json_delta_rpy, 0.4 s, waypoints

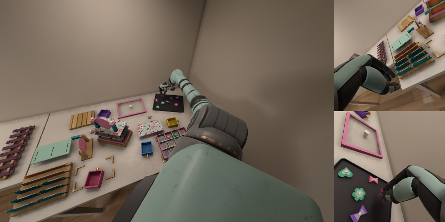R 421 -650 74, 0 0 -100, 99 14 0, 0, tips 13 32 105, 14 46 106, 5 37 56. L 423 238 195, 0 0 -100, -93 38 0, 14, tips 13 -26 105, 17 -52 106, 3 -52 106. Base. Head -59 46. Camera 66 -70 637, 31 -59 -75, -85 -52 5

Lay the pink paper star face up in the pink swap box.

{"right": {"position": {"x": -44.5, "y": 64.9, "z": 8.5}, "rotation": {"roll": 0.3, "pitch": -0.1, "yaw": 7.8}, "thumb": {"thumb_x": -0.1, "thumb_y": 6.7, "thumb_z": -3.0}, "index": {"index_x": 0.7, "index_y": -7.1, "index_z": -3.2}, "middle": {"middle_x": 0.0, "middle_y": 0.0, "middle_z": -0.3}}, "left": {"position": {"x": -0.2, "y": 0.1, "z": 0.0}, "thumb": {"thumb_x": 0.0, "thumb_y": 0.2, "thumb_z": 0.0}, "index": {"index_x": 0.0, "index_y": -0.7, "index_z": 0.0}}, "head": {"pan": 0.1, "tilt": 0.0}}
